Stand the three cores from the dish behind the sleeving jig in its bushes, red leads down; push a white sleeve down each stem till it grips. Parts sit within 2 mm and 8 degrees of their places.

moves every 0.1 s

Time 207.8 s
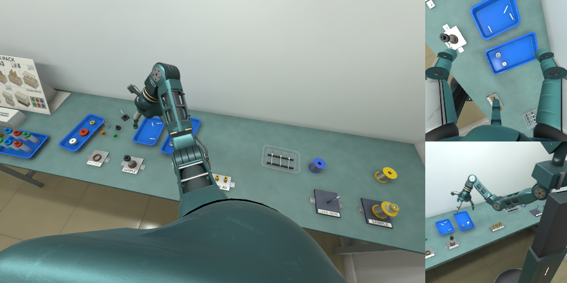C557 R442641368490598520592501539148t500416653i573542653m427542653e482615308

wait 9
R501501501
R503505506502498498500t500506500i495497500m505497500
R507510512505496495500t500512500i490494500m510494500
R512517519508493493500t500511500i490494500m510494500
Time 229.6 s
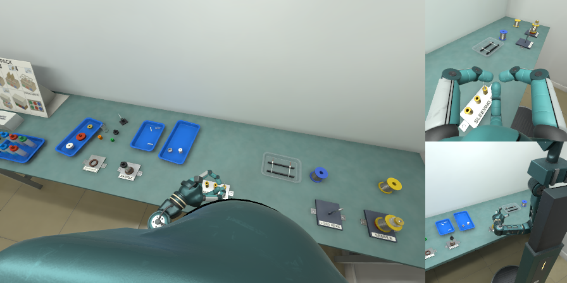C557 R508663308588537530512544411013t500485636i513507636m487507636e514647237

R517491507510507513500
R519493509509507514500
R521495510509507514500
R521497511509507514500
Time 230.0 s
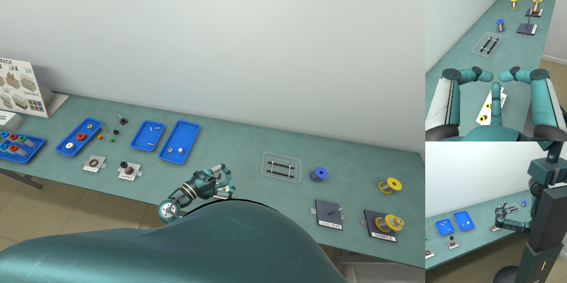C557 R516660311581551527491556418013t500485636i513507636m487507636e513646234

R522499512510507514500
R523501512510507514500
R524502512509508513500
R524503512509508513500
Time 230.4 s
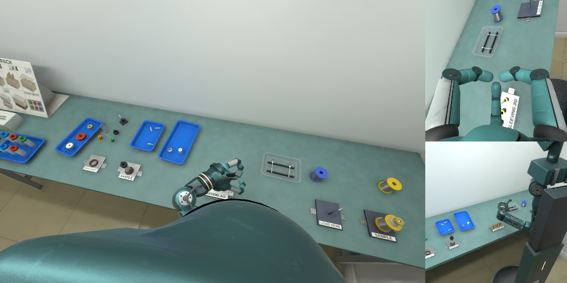C556 R526661316572564526470563428013t500485636i513507636m487507636e510646232

R524504513510508513500
R523505513510509513500
R523506512509509513500
R523507512509510512500
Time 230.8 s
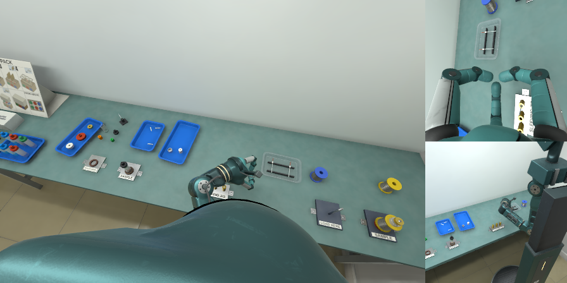C556 R535663321563573527450564441013t500485636i513507636m487507636e506647234

R523508512509511512500
R523509512508512512500
R522509512506512511500
R520510512506513511500
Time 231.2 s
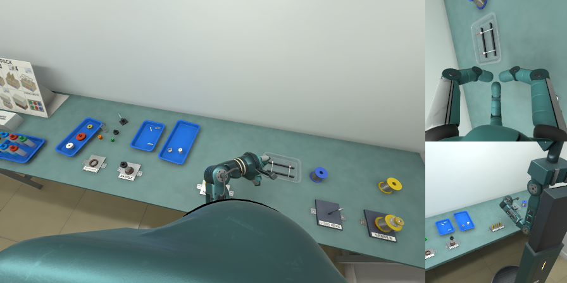C556 R546667327552582526428558461013t500485636i513507636m487507636e503648242

R519511512505514512500
R518511512504514512500
R517511512503514511500
R516511512503514511500
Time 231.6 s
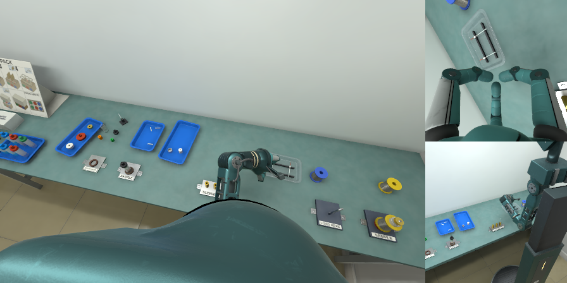C557 R553672332541588521413545481013t500485636i513507636m487507636e505647254

R516511512503514511500
R516510512502514511500
R515510512501514511500
R515511512501514512500
